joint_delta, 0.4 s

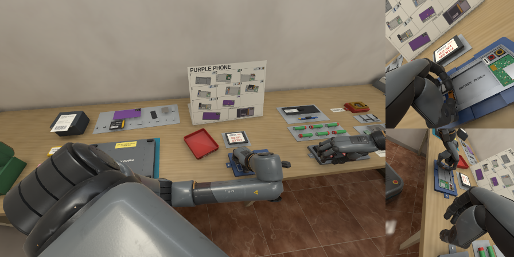R joints 62 39 -43 51 101 -91 -86, 650 -222 100, 0 -1 -100, -24 97 -1, 21, tips 17 28 124, 25 66 125, 6 66 125, -14 66 121. L joints 15 4 -47 97 -24 -108 93, 487 50 13, 0 -1 -100, -65 -76 1, 7, tips 17 -29 108, 25 -60 109, 6 -44 65, -13 -42 58. Torso joints 655. Base. Head 36 49. Camera 113 46 607, 53 38 -76, 59 -81 0

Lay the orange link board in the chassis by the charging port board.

R500500500499500500500500t500501500i500500500r500500500 L499501500500500501500502t500502500i500499500m500500500r500501501 B500500500 E500500
